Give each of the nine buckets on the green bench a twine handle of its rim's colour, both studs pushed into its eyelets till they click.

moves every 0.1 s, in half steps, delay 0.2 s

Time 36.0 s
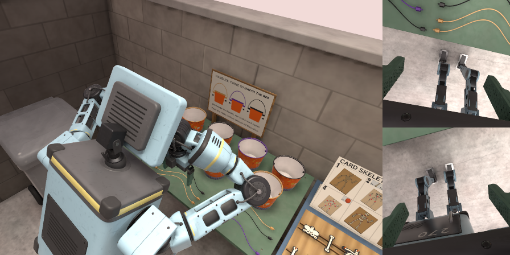C540 R496681392500600499577500436110e558662367 L461703465501600500577499436110e391663494

hold
R500492500 L500492500e503504503
R499476498502500499500e496474491 L500474500502500499500e508508500
R497460497e493456486 L498456500e511504499
R497448497e492446484 L499444498e510490494
R500452498500500498500e492452484 L500450498500500498500e506484491
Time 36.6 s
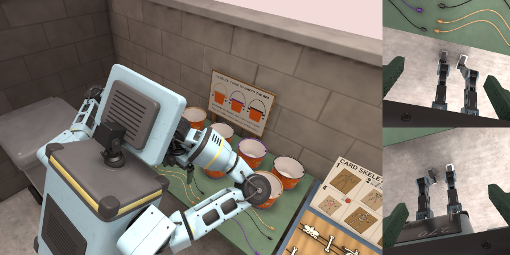C540 R495676391501600501577500436110e558657366 L461697465501600501577499436110e392664494

R500460498e492462484 L500462500e505484489
R500462500e491462479 L500462502e501482486
R501468502500500502500e492464473 L502468500500500502500e502484482
R503484505497500503500e494478474 L502490500497500503500e502496482
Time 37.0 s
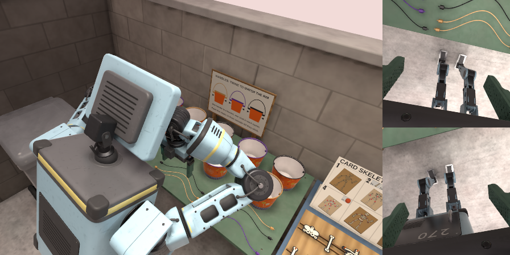C540 R495665391502600501577499436110e555647362 L460687464502600501577499436110e393660492

R505502505 L501508502e502514490
hold
hold
hold
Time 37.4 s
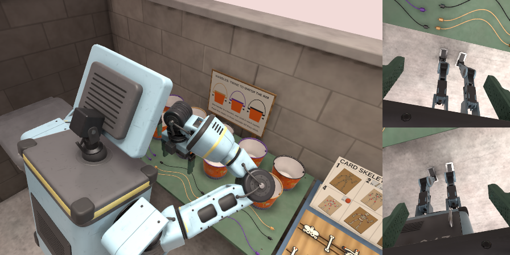C540 R496664392500600499577500436110e555644358 L461687465500600500577499436110e393660489

hold
hold
R500500500500500502500
R496500499497500503500
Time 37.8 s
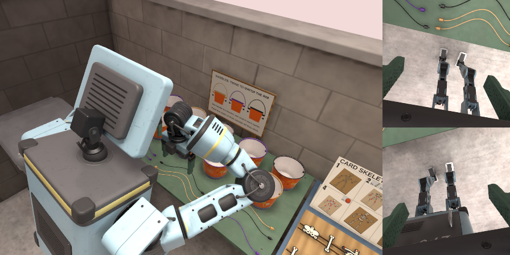C540 R495664392500600500577500436110e555645358 L461686465501600500577499436110e393661490

R493502496497500505500e503498495
R489504495496502509500e505496489
R487504493495502513500e506498485
R485504492496502516500e506500483
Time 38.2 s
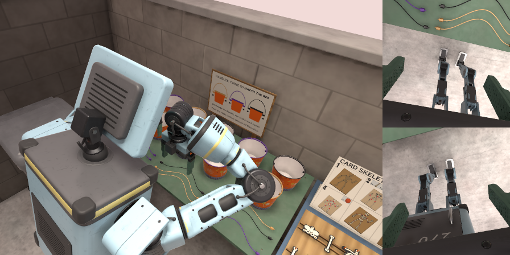C540 R494665391495600497577502436110e555645357 L461687465501600500577499436110e394661490

R482506491494502517500e507498479
R478504490493504521500e508498477
R475500492492506525500e509498473
R473502493491506529500e511500472
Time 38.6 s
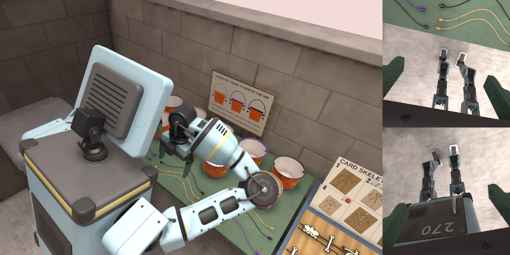C540 R491666389485599493575507435110e556645355 L461686465501600500577499436110e394661490

R470496495492508531500e510498468
R470492497491512535500e511500466
R468486498493516537500e510500459
R468484502492518541500e510504459
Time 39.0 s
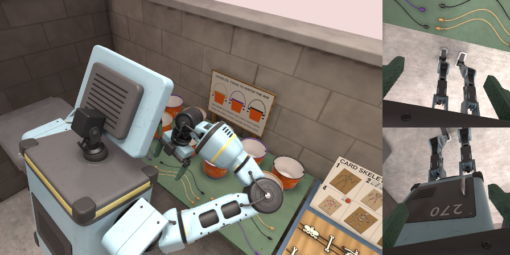C540 R484665388460591488567520428110e559644347 L461686465501600500577499436110e393661490

R469474509493522544500e509502457
R471470517493526546500e509504457
R473460524492530548500e507502456
R478452530490534549500e505500456
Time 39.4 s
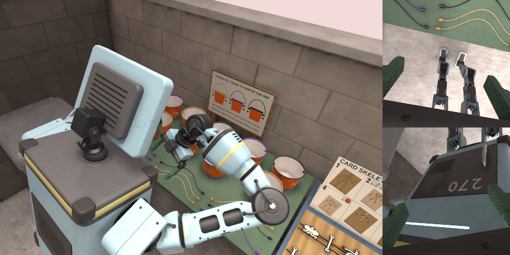C540 R478661389435575491548532419110e560644340 L461687465501600500577499436110e394661490

R484446537487540550500e504504458
R491440545483544551500e503504462
R496436549478544554500e501504469
R501430552471546557500e502508474
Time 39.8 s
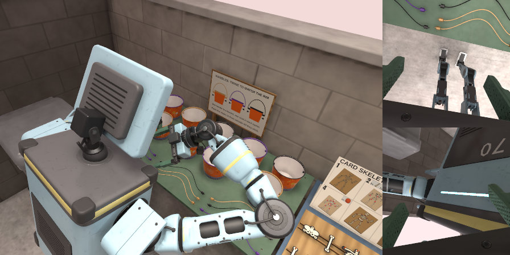C540 R473648398410542510506534406110e562645329 L461686465501600500577499436110e393661490

R505428555462546561500e501504478
R507428555451544564500
R507430555442540568500
R507438553433532572500
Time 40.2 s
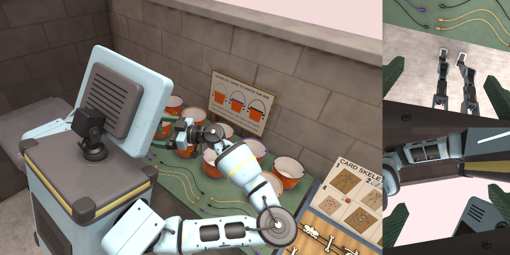C540 R474635408406512532469506405110e562645325 L461686465501600500577499436110e394661490

R504448550428526573500
R503460546426522572500
R500472541424516572500
R499484539424512572500
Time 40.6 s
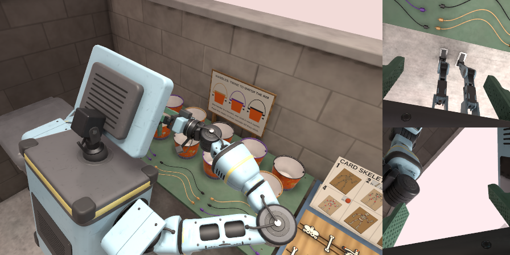C540 R475622421419486556466433434110e562645327 L461686465501600500577499436110e394661490

R499496537425512570500
R501510535423512567500
R504520532423514567500e499500522
R507534529423516567500e499502520
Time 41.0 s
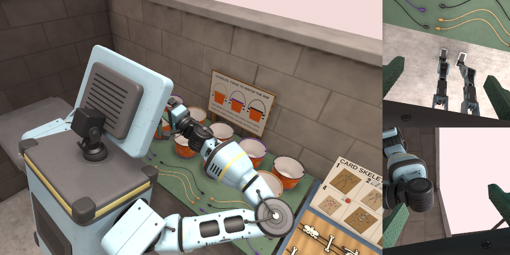C540 R475620429433485573508401487110e561644332 L461686465501600500577499436110e394661490

R516546527423522567500e498500518
R525558523422528565500e499500514
R535570517423534561500e500502510
R547578510427538554500e499502504
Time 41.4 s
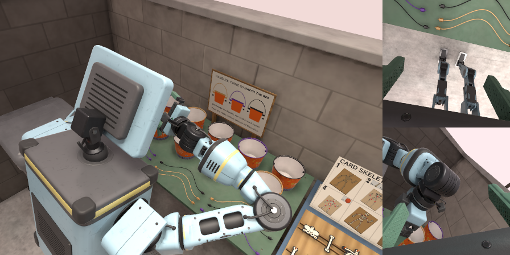C540 R478630435449503586556425535110e561645336 L461686465501600500577499436110e394661490

R558582500431542547500e501502496
R568584490435546539500e502504492
R575584482438546532500e503508488
R578580470442546525500e504508483
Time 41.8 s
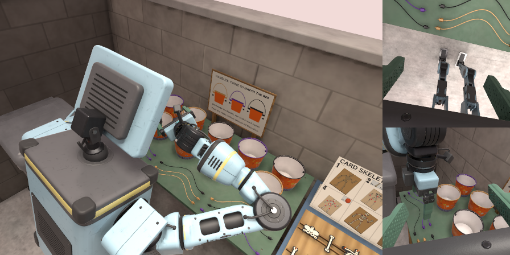C540 R490648435470536589588474540110e561646336 L461686465501600500577499436110e394661490

R581576458446546519500e503506478
R579572450449544516500e504508476
R574566442451540513500e502506476
R567558436454538511500e502508476
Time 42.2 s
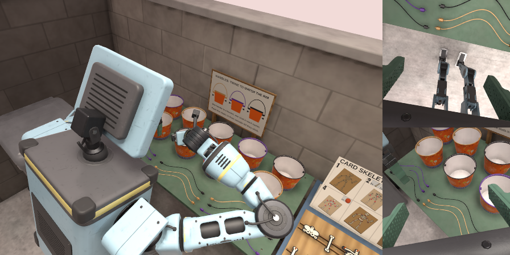C540 R505663428488563576599499517110e562647332 L461686465501600500577499436110e394661490

R562550433454536509500
R554542431457532508500
R549536430459528506500
R540530430464524505500e501510480
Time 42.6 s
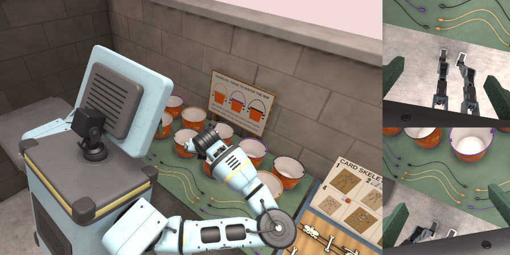C540 R519675414499585552599508488110e563649327 L461686465501600500577499436110e394661490

R533524434466522506500
R528520439468518504500
R524514444472516503500
R519510447474514504500
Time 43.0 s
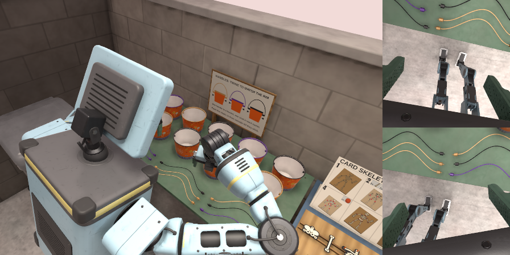C540 R527681399502596527595507468110e563651322 L461686465501600500577499436110e394661490

R516508452478512505500
R512506460481510503500
R510504468483508502500
R508502475487506501500e500508498
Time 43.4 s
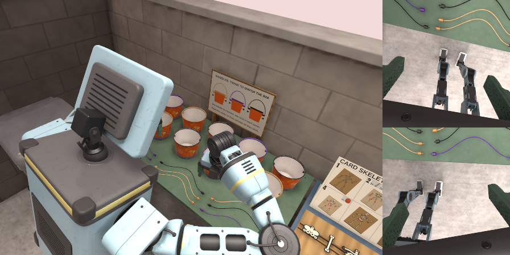C540 R531684387501600507591503458110e563651317 L461686465501600500577499436110e394661490

R504500483491504502500
R503500488
R503500495498500500500
hold
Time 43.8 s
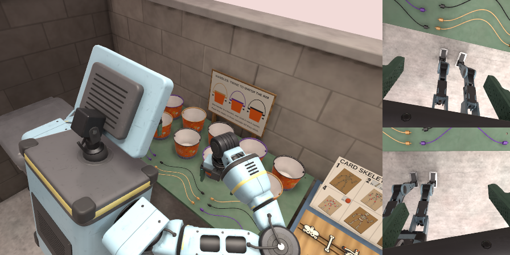C540 R532684383500600501589501455110e563652316 L461686465501600500577499436110e394661490

hold
L483500504500504500500e479488501
L462500505500510502500e452476502
L438496507500516500500e426460500
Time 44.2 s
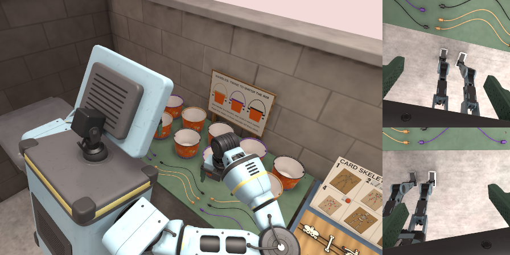C540 R533684383500600500589500455110e563652316 L459687465501600500576500435110e392660490

L420492507500518500500e406456495
R498500500 L412490507500520502500e398460489
L416490508500520502500e407476485
L433494506500516502500
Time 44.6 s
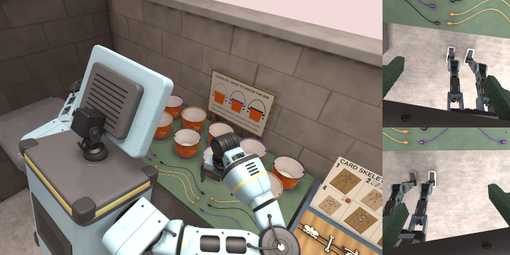C540 R533684383500600500589500455110e563652316 L444685466500600500567500426110e373652489

L451496504500512502500
L476494504500506500500
hold
L500500500
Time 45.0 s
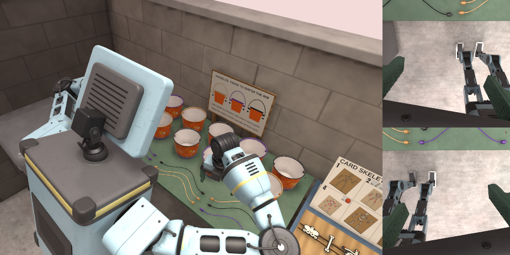C540 R533684383500600500589500455110e563653316 L433684468500600500560500420110e362651487

hold
B501501500
B509504500
B522510501
B533516502
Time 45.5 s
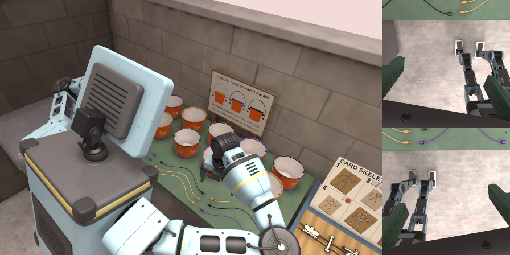C540 R533684383500600500589500455110e563653316 L432684468500600500560500420110e361652487

B536518502
B529514501
B514506500
hold
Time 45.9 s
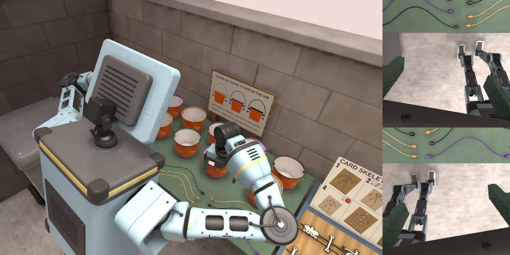C540 R537684402500600499589500455110e567653333 L437685486500600499561500420110e365652502

hold
hold
hold
hold
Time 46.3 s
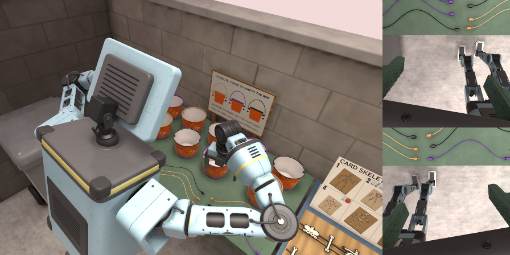C540 R537684399500600501589500455110e567652333 L436683483500600501560500420110e365652503

hold
hold
hold
hold
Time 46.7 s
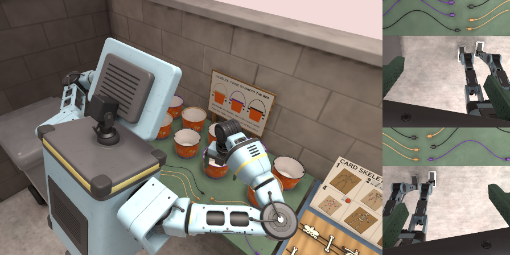C540 R537684400500600500589500455110e567653333 L436684484500600500560500420110e365652503

R500500502500512500500 L500500502500488500500
R500504502500526500493 L500504498500476500493
R492524506500540500500 L506524493500462500500
R484548515500550500481 L515548491500452500487
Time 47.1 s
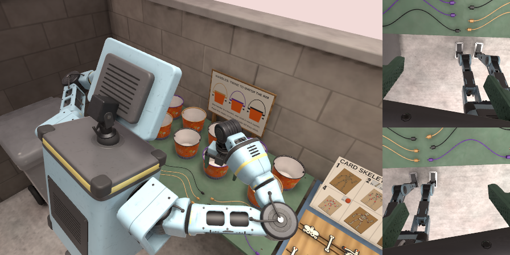C540 R537684400500600500585500447108e567652333 L436684484500600500567500426103e365652503

R475576525500556500500 L522576487500446500500
R469596532502560500486 L525594482500442500486
R465604532502560500500 L528602480500442500500
R466604531502560500486e502534542 L527602482500444498485e525536508
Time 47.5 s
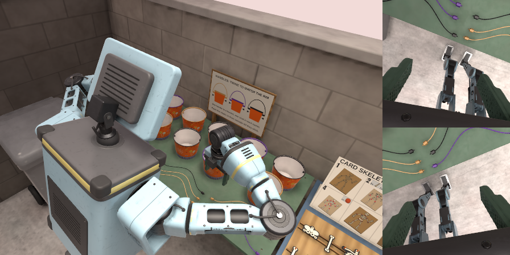C540 R532699405500600500557500418076e568658339 L441699481499600500591500458076e368657504

R467606531502560500500 L525604482500444498500e525538506
R470604530502560500485 L523604483500442498486e526544504
R470606530502562500500 L522606485500442498500
R472608528502562499485 L522608485500440500485
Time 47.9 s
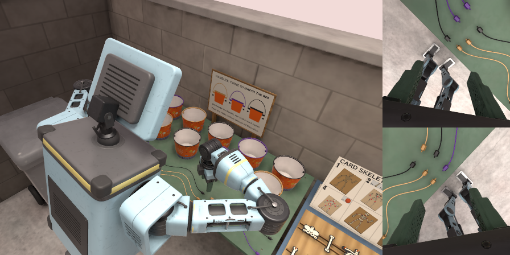C540 R525722412500600500515500401048e568666348 L446722477500600500600500499048e374665506

R473608526502564499500 L520606484500438500500
R473606526502566500492 L520604486500438498491
R473590526502562500500 L522588485500442498500
R473568526502556500500e481544534 L522566485500446500500e531540493
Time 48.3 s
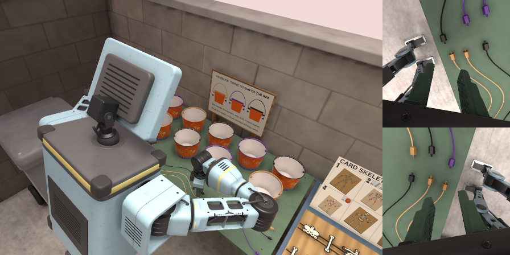C540 R518745417500600500467500406026e565680357 L450745474500600500590500543026e381679505

R478538523502542499500e483532527 L522538485500458500500e528522495
R481514518502530499500e478560507 L518514486502470499500
R487502509500518500500e479562493 L513502491500484498500
Re489534493
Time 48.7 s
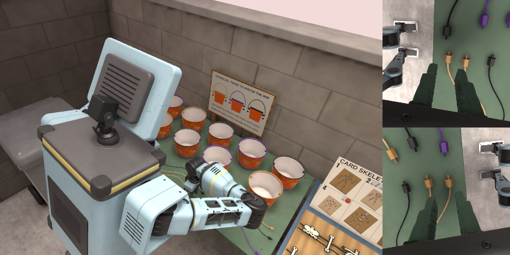C540 R513755423500600501438501421026e561691362 L455755471500600500572500570026e387685504

R501498502 L502498500500500500500
hold
R500502500
R501514496500502500500 L501512502500494500500
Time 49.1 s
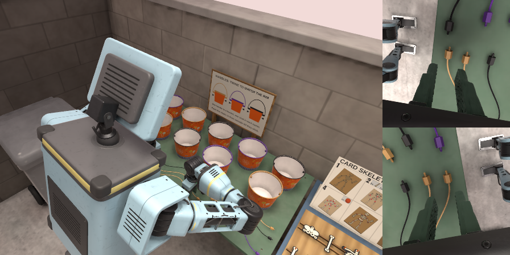C540 R513755423500600500436500423026e559695362 L456755470500600500570500571026e388685504

R500530492 L503530503500488500500
R500548490500504500500 L504548501500486500500
R502558492 L504556501500488500500
R501556494 L502556500502492500500
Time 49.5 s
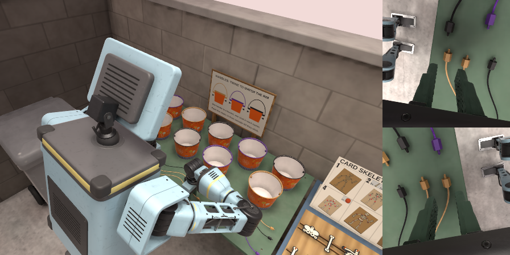C540 R513761422500600500434500425026e559698360 L456761471500600500565500576026e388689503

R500546498 L502548500
R500534500 L500536500
R500526500 L500526500e502506499
R499520498 L500514500
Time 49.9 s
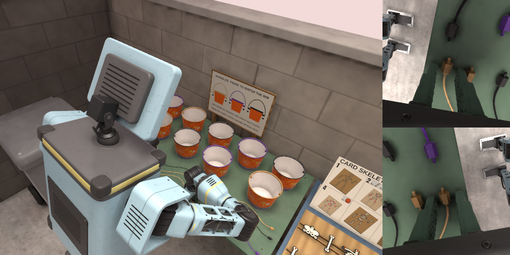C540 R513771421500600500434500425026e557702359 L456771471500600501562500578026e389693501

L500512500
hold
hold
R498512501 L500506500500502500500
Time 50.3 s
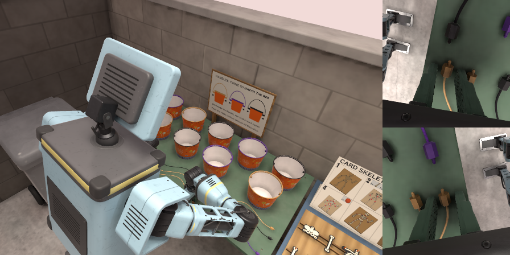C540 R513771421499600500434500425025e557703359 L456772471500600501562499578025e389694501

R497504503500498500475 L500502500500504500475
R497502503
hold
hold
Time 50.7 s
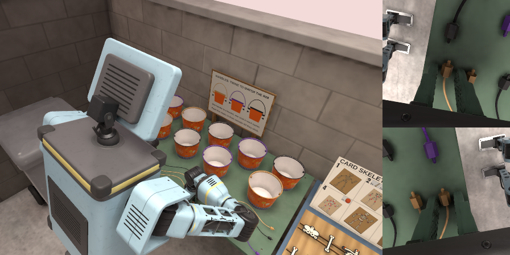C540 R513771421499600500435499424013e557703359 L456772471500600500564499577013e389694501

R500500502 L500498500
R500488502 L500486500
R500470502 L500470500500502500500
R500448500500498500500e512474503 L500450500
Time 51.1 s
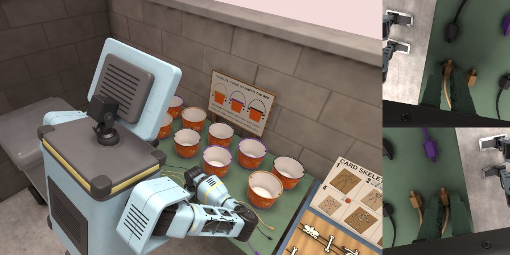C540 R513770421499600500435499424012e557703359 L456771470500600501564499577012e389693501

R498434500500494500500e515466508 L500434498500506500500
R500414502500482500500e516458510 L500414498500518502500
R497400503500470500500e517450515 L500402498500530502500
R497390505498458500500e517442521 L502390499500540500500
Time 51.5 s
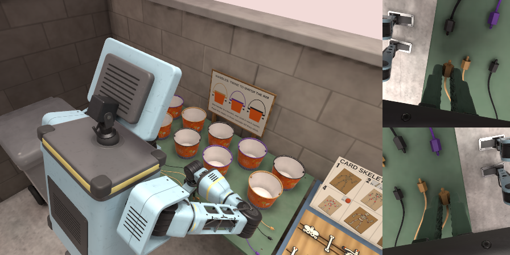C540 R513756421499600501440500420012e560696360 L457756470500600501569499573012e389687504

R495386505498448500500e515440524 L503388495500550502500
R496384507498438500500e512436526 L507386496500558502500
R501390511498432500500 L515390500500564502500
R510408519498428500500 L523406506500570502500
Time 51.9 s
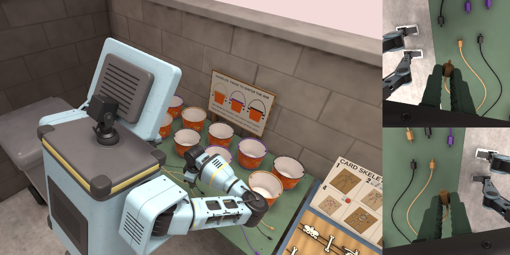C540 R512734422500600501468501405012e562686364 L457735470500600501587499549012e389677506

R520426528498426500500 L532426512498572501500
R529444534498426501500 L539444518498570501500e529466499
R536458538498426500500 L546458524500570500500e532472498
R541472543498424500500 L553474528500572500500e536484497
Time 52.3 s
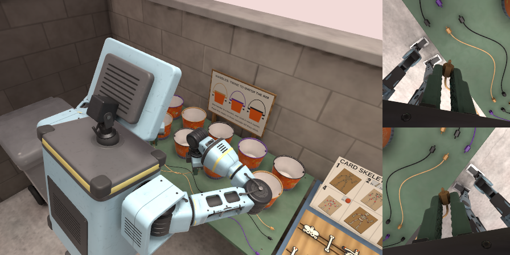C540 R515715427500600500522500402012e563674368 L463716471500600500600500499012e394666507

R544484546498424500500 L554484530500572500500
R548492547500424500500 L558492531500572500500
R548496547500426500500 L560496532499570498500
R546500549500424500500 L558500531499572498500
